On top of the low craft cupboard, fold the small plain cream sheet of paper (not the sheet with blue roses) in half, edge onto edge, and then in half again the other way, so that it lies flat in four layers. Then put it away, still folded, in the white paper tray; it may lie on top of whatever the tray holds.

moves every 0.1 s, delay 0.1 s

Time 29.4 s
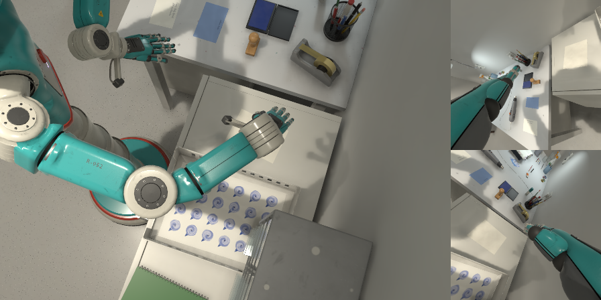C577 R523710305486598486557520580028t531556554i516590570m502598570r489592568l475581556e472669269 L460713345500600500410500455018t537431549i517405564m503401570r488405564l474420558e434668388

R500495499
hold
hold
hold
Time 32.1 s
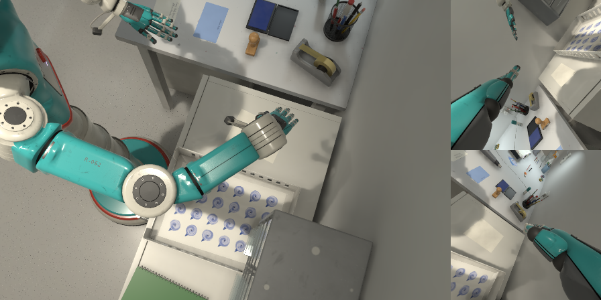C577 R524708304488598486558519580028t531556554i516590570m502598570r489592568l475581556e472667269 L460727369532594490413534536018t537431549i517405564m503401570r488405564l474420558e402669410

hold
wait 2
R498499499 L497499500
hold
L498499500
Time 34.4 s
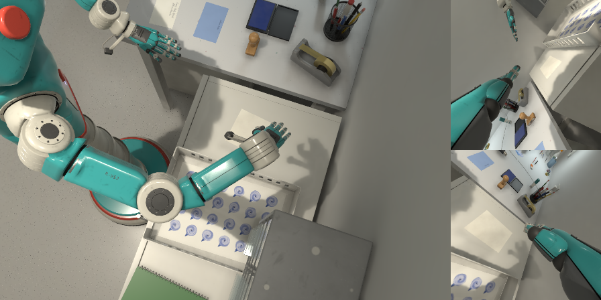C577 R524734304488598486558519580028t531556553i516590570m502598570r489592568l475581556e472695270 L460753369533594489413534536018t537431549i517405564m503401570r488405564l474420558e396700409

R498521500e502524503 L498522500e500525499
R498520500e502523503 L498520500e500523500
R498521500e502523503 L499521500e500524500
R498520500e502523503 L499521500e500524500
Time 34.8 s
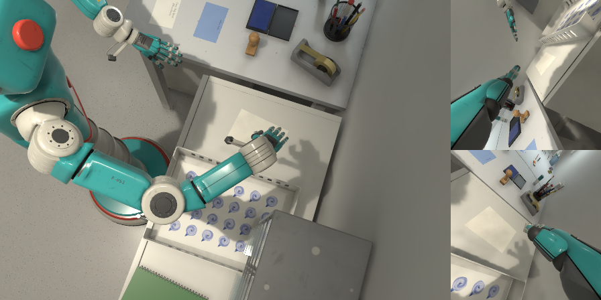C577 R524743304488598486558519580028t531556553i516590570m502598570r489592568l475581556e472705270 L460762369533594489413534536018t537431549i517405564m503401570r488405564l474420558e395710409

R498519500e502523503 L499520500e500523500
R498518500499500500500e502522502 L498519500e500522500
R498521500e502524503 L498521499e500525500
R498522500500500500500e502525502 L499522500e500526500
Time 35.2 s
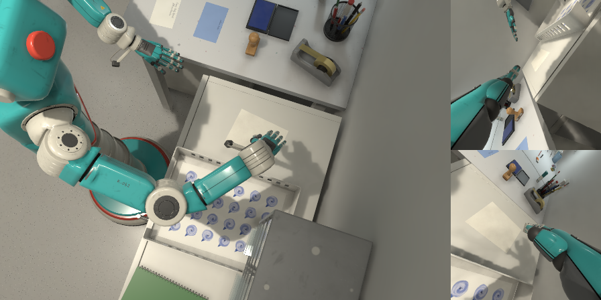C577 R524752304488598485558519579028t531556553i516590570m502598570r489592568l475581556e472714270 L460771369533594489413534536018t537431549i517405564m503401570r488405564l474420558e395720409

R498523500e501526502 L499523500e500526499
R498521499e501524502 L499522500e500525499
R498520500e502523502 L499520500e500523500
R498520500e502523502 L498521500e500524500
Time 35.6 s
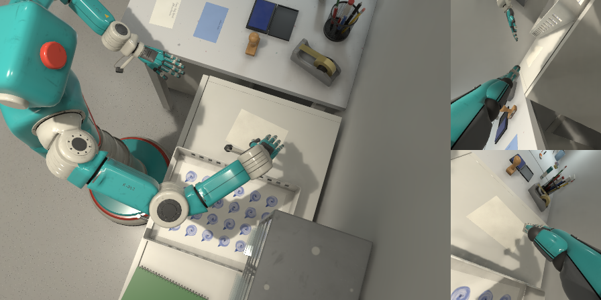C577 R524761304488598485558519580028t531556553i516590570m502598570r489592568l475581556e472725269 L460780369533594489413534536018t537431549i517405564m503401570r488405564l474420558e394731409

R498521500e502524502 L499521500e500525500
R498521500e502525502 L499521500e500525499
R499519500e502525503 L499520500e499525500
R499517500t499499501e502524502 L498517499e499524500
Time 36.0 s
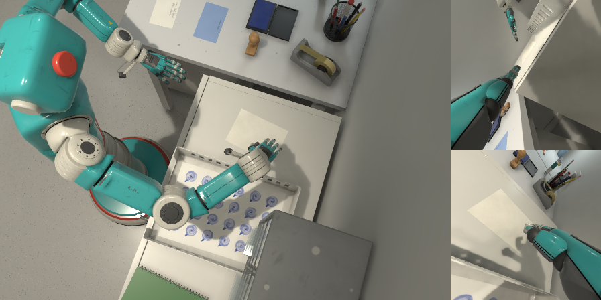C577 R524770304487598485558519579028t531556553i516590570m502598570r489592568l475581556e473735269 L460789369533594489413534536018t537431549i517405564m503401570r488405564l474420558e393741409

R498513500e502520502 L499513499e499520501
R498508500e502514502 L499509500e499514500
Re501507503 Le499508499
Rt501501500
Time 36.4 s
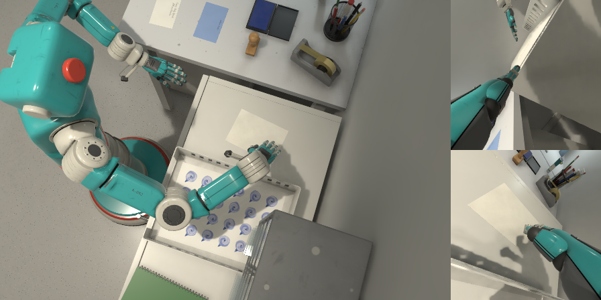C577 R524775304488598485558519579029t530555554i516590570m502598570r489592568l475581556e473743269 L460794369533594489413534536018t537431549i517405564m503401570r488405564l474420558e392749409

Rt501501499
hold
hold
hold
Le495508495
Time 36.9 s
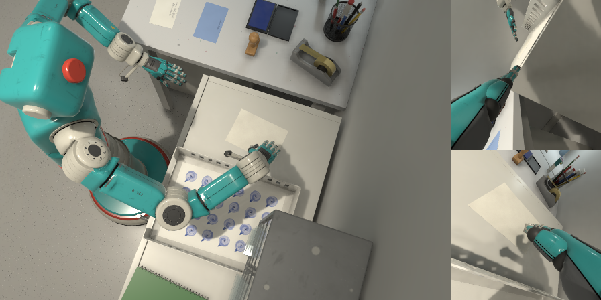C577 R524775304487598485558519579028t531556554i516590570m502598570r489592568l475581556e473743269 L460794369533594489413534536018t537431549i517405564m503401570r488405564l474420558e392750409

Le490515491
Le489517489
Le490517487
Le490518485
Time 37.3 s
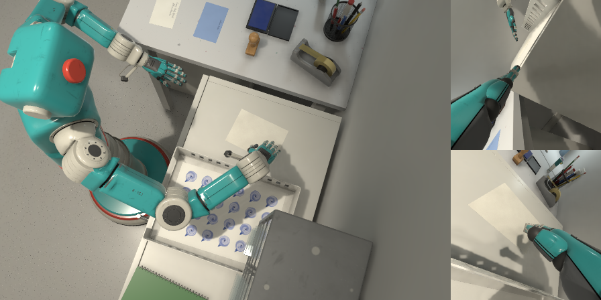C577 R524775304487598485558519579028t531556553i516590570m502598570r489592568l475581556e473743269 L460794369533594489413534536018t537431549i517405564m503401570r488405564l474420558e388754406

Le490519483
Le490520480
Le491521475
Le492522471
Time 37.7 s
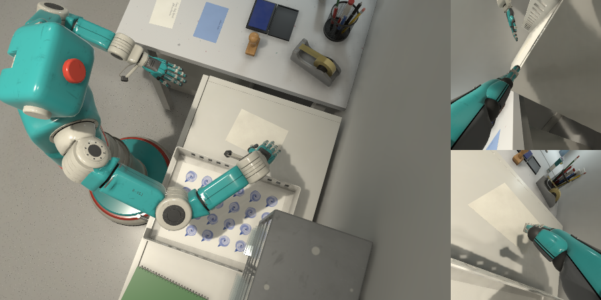C577 R524775304487598485558519579028t531556553i516590570m502598570r489592568l475581556e473743269 L460794369533594489413534536018t537431549i517405564m503401570r488405564l474420558e384762399

Le494523466
Le498523462
Le501520461
hold
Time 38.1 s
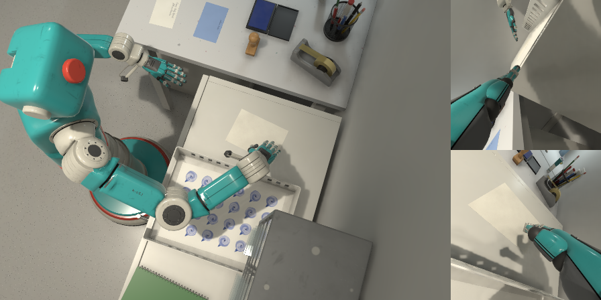C577 R524775304487598485558519579028t531556553i516590570m502598570r489592568l475581556e473743269 L460794368533594489413534536018t537431549i517405564m503401570r488405564l474420558e381771385

hold
hold
R500516497500501500500
R501531494500502500500
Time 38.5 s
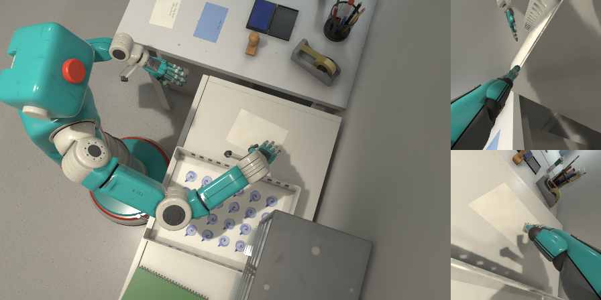C577 R524776304488598485558519579028t531556554i516590570m502598570r489592568l475581556e473743269 L460794369533594489413534536018t537431549i517405564m503401570r488405564l474420558e381774379

R501528495
R499515498t499499501
R498507500
R498506501
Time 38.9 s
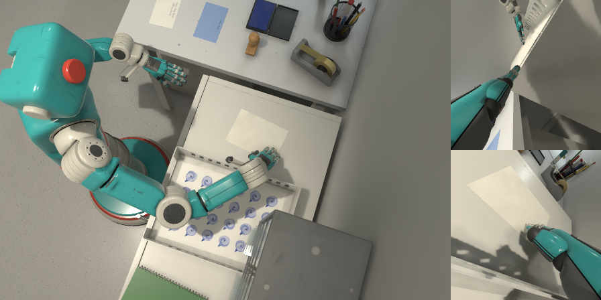C577 R525786302487598486559519579028t531556554i516590570m502598570r489592568l475581556e472747270 L460794368533594489413534536018t537431549i517405564m503401570r488405564l474420558e381774379

Rm501500500
R499502500500500500500t501500499m501497502
Rm502495505
Rm501493507
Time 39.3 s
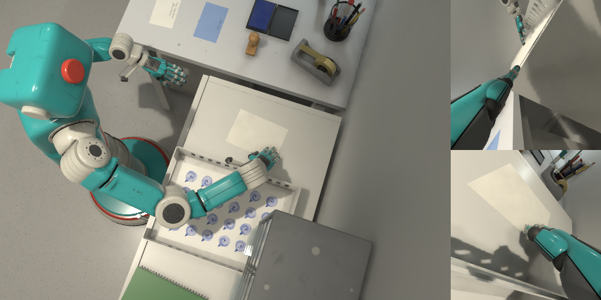C577 R525787302488598487559518579030t530555554i517590569m503601567r489592568l475581556e472747271 L460794369533594489413534536018t537431549i517405564m503401570r488405564l474420558e381774379

Rt501501499m501491509
R493501505m500489510 L499502500
R484501514500499500500m500488511 L500508499501500500500
R477502520501498500500m502487511 L501512498
R475503522501498500500m505487510 L502513498e503503493
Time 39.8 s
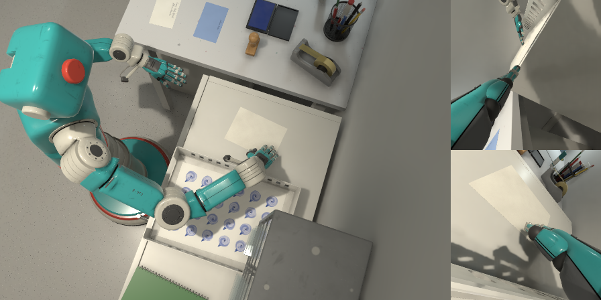C577 R523787305489599487559517579028t532556553i516590569m500599570r489592568l475581556e471748269 L460796368533594490413534536018t537431549i517405564m503401570r488405564l474420558e381774379

R474503523501498500500m508488508 L502513498
R474504523m511491506 L502514498
R474504523501498501500m513493504 L501511498
R475504523501498501500t499500501m511494503
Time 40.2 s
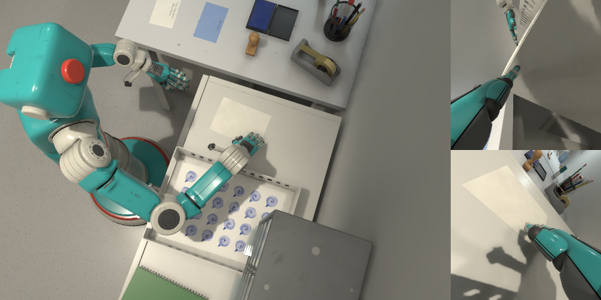C577 R513787314492599490558513581027t532556553i516590569m503597572r489592568l475581556e468750267 L461801367532594490413534536018t537431549i517405564m503401570r488405564l474420558e382775377

R475504523501498500500m506496503
R474503523501498500500m497498503
R474503523501498500500m489498503
R475502523501498500500m482496503
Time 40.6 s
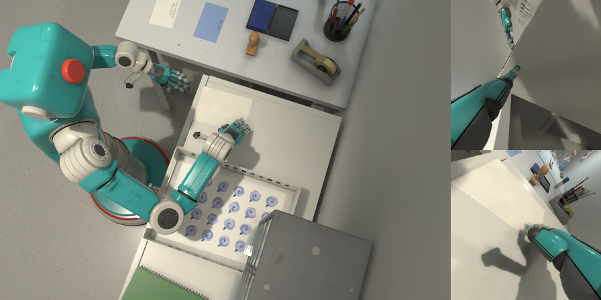C577 R504788323493600493556510582028t531556554i517590569m511599569r489592568l475581556e466753267 L461803367533594490413534536018t537431549i517405564m503401570r488405564l474420558e382775376

R475502523501498500500m482494503
R475502523501499500500m489493504
R480502518501499500500m500495506
R489502509m512495507
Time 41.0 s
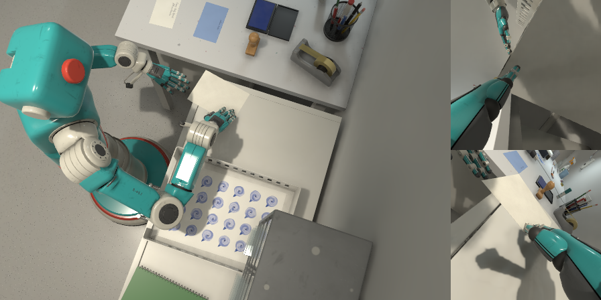C577 R494788332494600496555507584028t531556554i516590569m492598569r486592568l475581556e465757270 L461803367532594490413534536018t537431549i517405564m503401570r488405564l474420558e382775377

R495501502t501500499m518494507
Rm518492507
R498501500t500499500m518493504
Rm514494502
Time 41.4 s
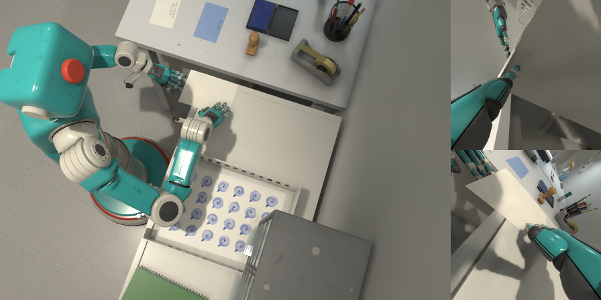C577 R492789334495600497554505584028t531556553i516590569m504599570r489592568l475581556e464758271 L461803367532594490413534536018t537431549i517405564m503401570r488405564l474420558e382775377

Rm508494502
Rm497495504 L500500501
Rm487495505
Rm488499503
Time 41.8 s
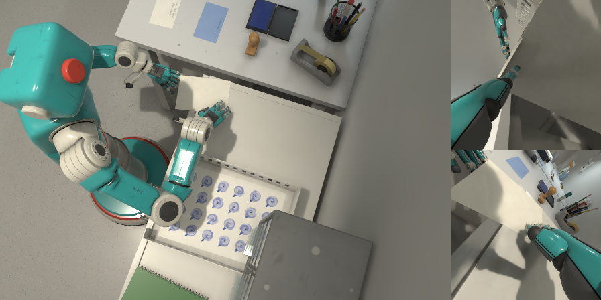C577 R492789335494600497554506584028t531555554i517590569m513598569r489592568l475581556e465758271 L461803367533594490413534536018t537431549i517405564m503401570r488405564l474420558e382775377

Rm487500502
Rm486498502
Rm486497503
Rt499500500m490495504
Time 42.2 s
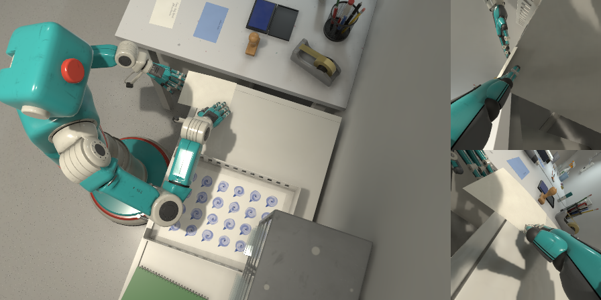C577 R492789335494600497554506584030t531555554i516591569m501600568r489593568l475581556e465758271 L461803368533594490413534536018t537431549i517405564m503401570r488405564l474420558e382775377

Rt499500500i501499501m498494506
Rt500501500m505493508
Rm512494506
Rt501500500m518497502 L504497501
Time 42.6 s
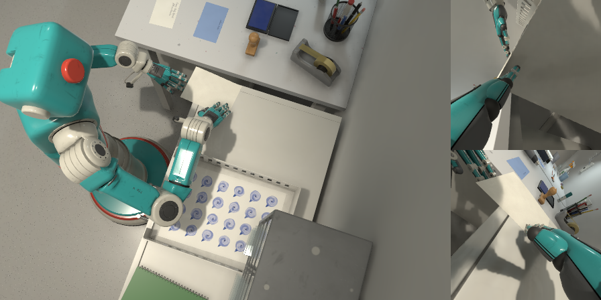C577 R492789335495600497554506584029t530556554i517590569m496600569r488592568l475581556e465758271 L461803368533594490413534536018t537431549i517405564m503401570r488405564l474420558e382775377

Rt501500499m519502496 L510493503500501499500
Rt501500499m517505489 L510488502
Rm508505490 L506483501
Rm495502498 L504478499
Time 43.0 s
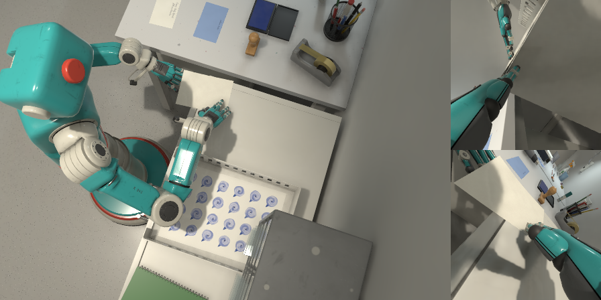C577 R492789335494600497554506584031t532556553i518591569m515602564r489593568l475581556e465758271 L465800368533594490414534537018t537431549i517405564m503401570r488405564l474420558e386775378

Rm489498504 L506474497
Rm489497506 L509472495
L512472494
Rm496498502 L515473492
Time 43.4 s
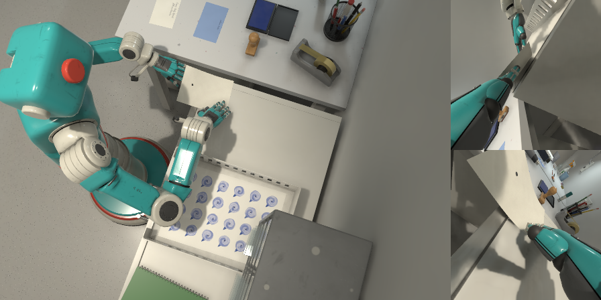C577 R492789335494600497554506584030t532556553i517591568m507601567r488593567l475581556e465758271 L468789367533594490414534537018t537431549i517405564m503401570r488405564l474420558e390776379

L518475491
Rm497497503 L520478490
L522482489
L523487489500500500500e529494500
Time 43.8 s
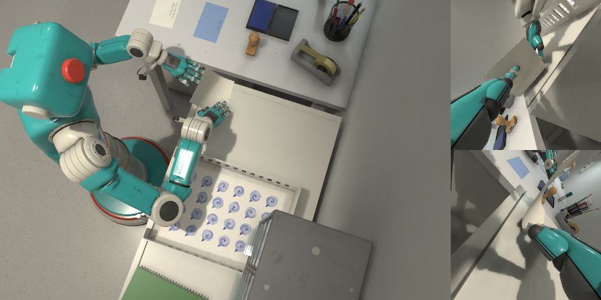C577 R492789335494600497554506584030t532556553i517591568m505601567r488593568l475581556e465758271 L477779363533594490414534537018t537431549i517405564m503401570r488405564l474420558e401775378

L523493489e526492503
L520502489500496500500e519494501
L516512489500491500500e511499494
L510519491500487499500e501503491
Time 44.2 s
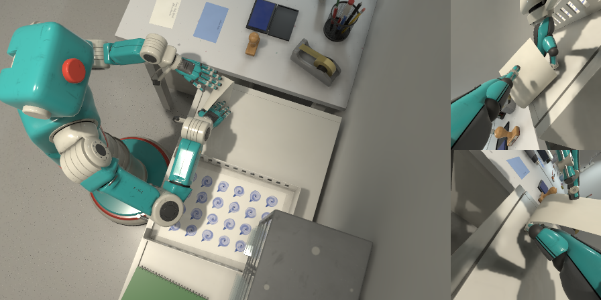C577 R492789335494600497554506584030t532556553i517591568m505601567r488593568l475581556e465758271 L486778359533594491412534534018t537431549i517405564m503401570r488405564l474420558e411773378

L504524494500487498500e494504492
L499519498499491498500e492504495
L498509500m500501500e496502498
Lm500498497
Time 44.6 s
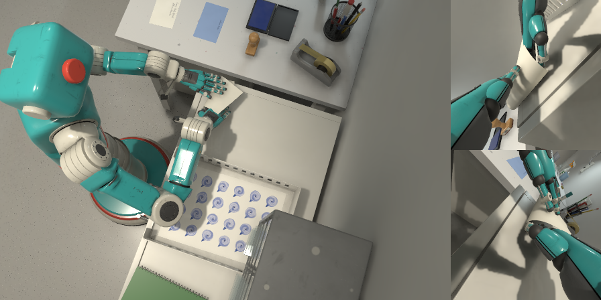C577 R492789335494600497554506584030t532556553i516591568m505601567r488593568l475581556e465758271 L488786357536593496409536520019t537431549i517405564m503401570r488405564l474420558e410774375

hold
hold
hold
R499501500t501500499 L494501501500495500500m500501500e496501499
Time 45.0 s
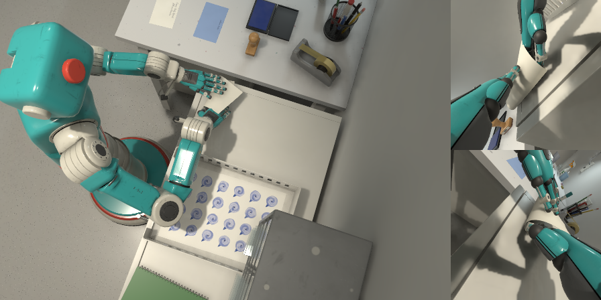C577 R492789335494600497554506584030t532556553i516591568m505601567r488593568l475581556e465758271 L488786357536593495409536520019t537431549i517405564m503401570r488405564l474420557e409775375

R499502500 L490503502500489499500m500498497e491503498
L488504503500487499500m500501500e489504498
L488504503500487499500m500497496e490503497
Rt499500501m498497503 L489504503500487499500e491503497
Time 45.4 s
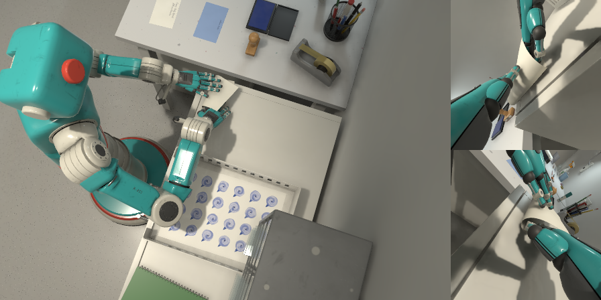C577 R492789335495600497554505584030t533556552i516591568m505601567r488593567l475581556e464758271 L485788358537593501407537507018t537431549i517405564m503402571r488405564l474420557e406776374

L489503503500488499500e492502497
L493502502500492500500e495501498
L497500501500497500500
Rt501500499 L499500500m500501500
